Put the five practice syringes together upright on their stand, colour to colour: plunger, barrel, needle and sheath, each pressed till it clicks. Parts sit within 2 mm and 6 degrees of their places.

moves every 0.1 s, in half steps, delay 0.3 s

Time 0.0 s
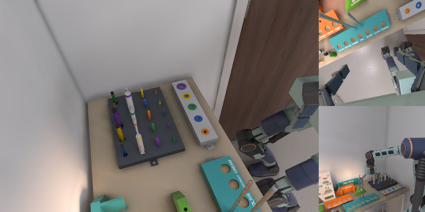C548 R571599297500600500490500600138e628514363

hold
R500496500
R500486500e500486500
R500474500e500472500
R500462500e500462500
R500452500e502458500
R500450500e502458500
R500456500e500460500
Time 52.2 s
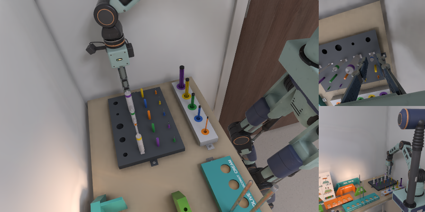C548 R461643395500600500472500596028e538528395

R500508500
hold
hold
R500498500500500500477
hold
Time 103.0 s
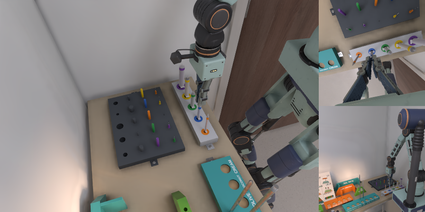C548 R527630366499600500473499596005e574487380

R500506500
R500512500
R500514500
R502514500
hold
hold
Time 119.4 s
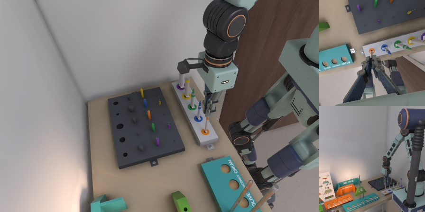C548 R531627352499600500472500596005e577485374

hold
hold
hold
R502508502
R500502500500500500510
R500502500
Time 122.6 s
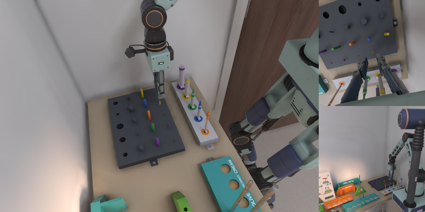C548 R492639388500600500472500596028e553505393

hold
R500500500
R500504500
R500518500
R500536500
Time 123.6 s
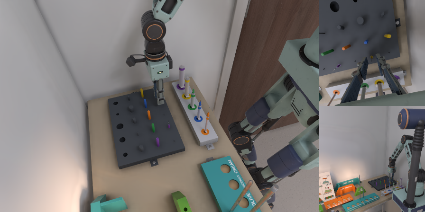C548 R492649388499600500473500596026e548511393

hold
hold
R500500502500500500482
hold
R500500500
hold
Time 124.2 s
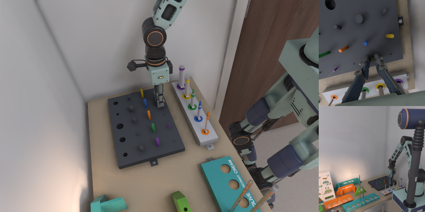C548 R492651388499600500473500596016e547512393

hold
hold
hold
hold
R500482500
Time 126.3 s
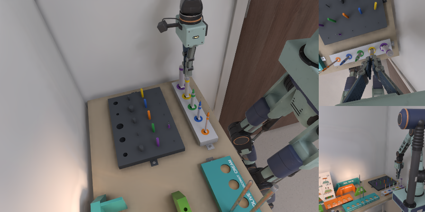C548 R519622396499600500473500596005e578486393

R500504500
R500508500
hold
R500504500
R500506500
R500508500
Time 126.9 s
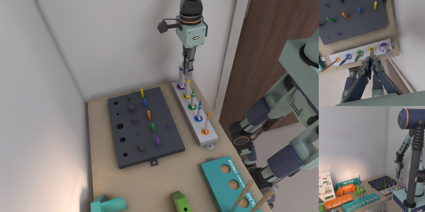C548 R519623396499600500473500596005e577487394

hold
hold
hold
R500506500
R500512500
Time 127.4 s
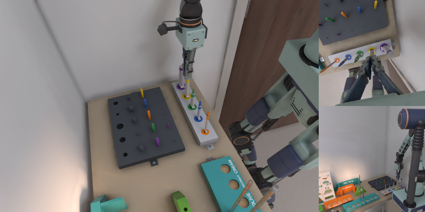C548 R519624395499600500473500596005e576487394

R500514500e492508510
R502514500
hold
hold
hold
R500508500
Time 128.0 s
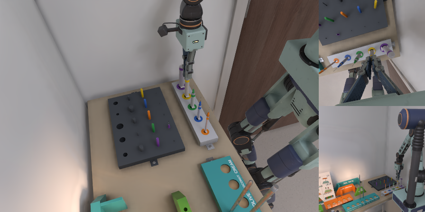C548 R519626396499600500473499596005e576488395

R500502500500500498510
hold
R500500500
hold
hold
hold
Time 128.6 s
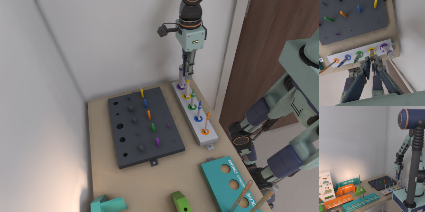C548 R519626396500600500473500596016e575488395

R500480500500498500512
R500458500
R500442500
R498440496
R490460480
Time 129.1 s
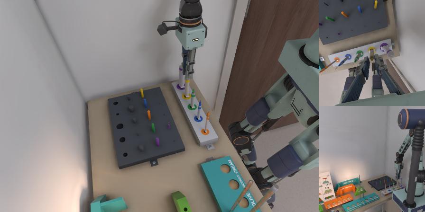C548 R519620396499600500472500596028e579486394

R479488458
R467520437
R459542421
R458554417
R461558419
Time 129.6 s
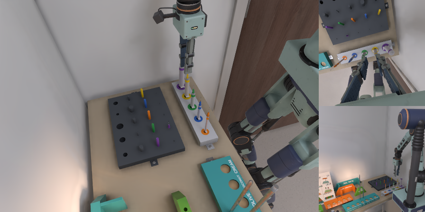C548 R513615385500600500472500596028e580485390

R461564423
R465566427
R471558441
R479548458
R488536474
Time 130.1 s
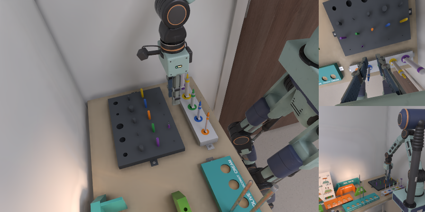C548 R503632364500600500472500596028e561496383

R494524488
R498512496
hold
hold
hold
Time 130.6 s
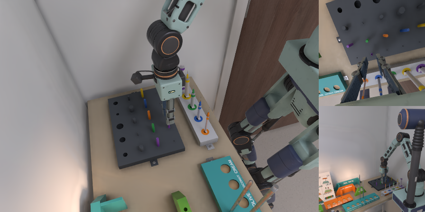C548 R500639359500600500472500596028e554502378

R500518502
R500538500
R500548500
R500544500500500500490
R500532500
R500516500
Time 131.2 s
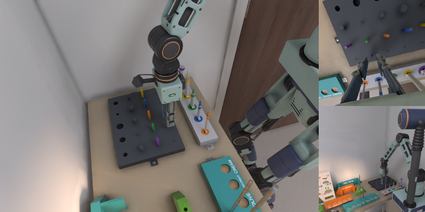C548 R500645359500600500472500596028e550506378

R500506500
hold
hold
R502500500500500502482
hold
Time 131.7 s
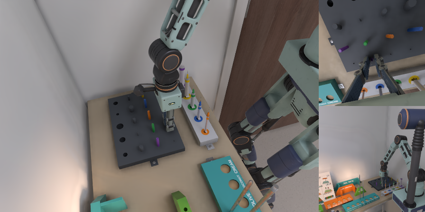C548 R500651359500600500472500596018e548509377

hold
hold
hold
hold
hold
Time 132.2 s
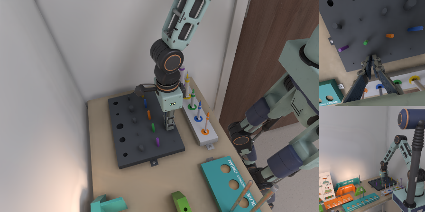C548 R500651359499600500472500596005e548509377

hold
R500482500
R500462504
R504440522
R513428542
R519430562
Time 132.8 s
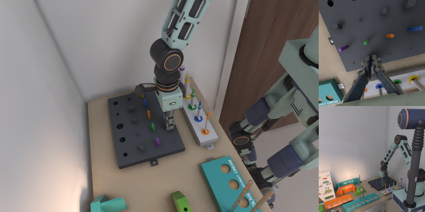C548 R500647359499600500472499596005e550506377

R521438576
R522444584
R524450586
R526456588
R526460592e545478541
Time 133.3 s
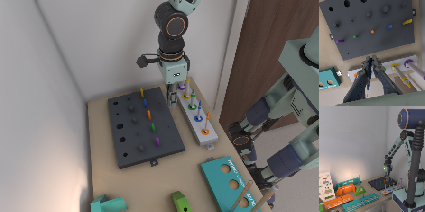C548 R505629376498600500472500596005e564494388

R526466592
R524474588
R519484574
R515494558
R509502538
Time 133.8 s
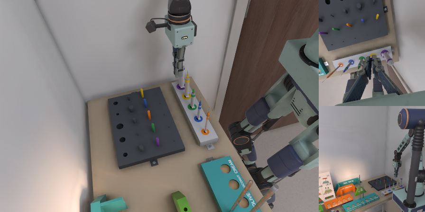C548 R512619401499600500472500596005e577488398

R504508520
R502508508
hold
hold
hold
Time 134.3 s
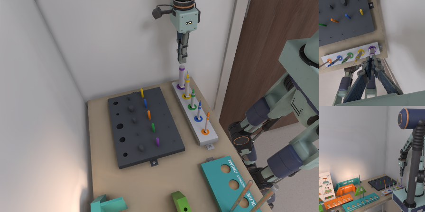C548 R515619410499600500472500596005e578488401

R500504500
R500506500
R500506498
R500506500
R500506500
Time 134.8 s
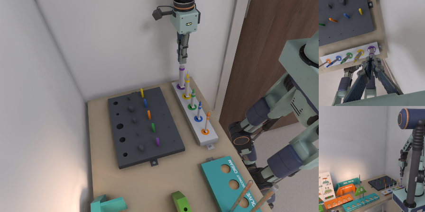C548 R515620410499600500472500596005e578488401

R500506500
R500504500
hold
hold
R500506500
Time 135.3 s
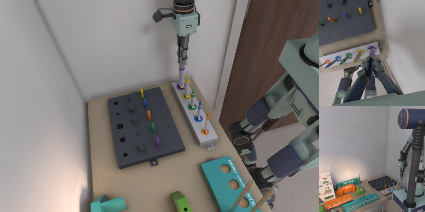C548 R515621410499600500472500596005e577489401

R500512500
R500514500
R502512500
R502514500
hold
hold
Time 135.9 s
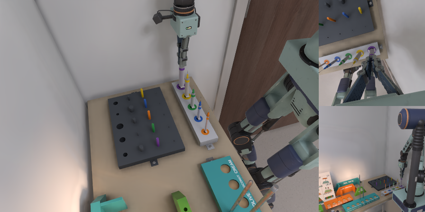C548 R515622410499600500472499596005e576489402

R500508500
R500502500500500498510
hold
R500500500
hold
hold
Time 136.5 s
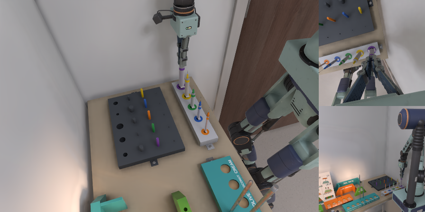C548 R515623410499600500472499596012e576489402

hold
R500484500500500500512
R500466500
R498450500
R494444496
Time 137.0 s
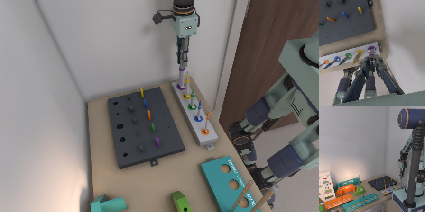C548 R515620410499600500472499596020e577489401

R476456482
R455476467
R437502455
R427520447
R425534445
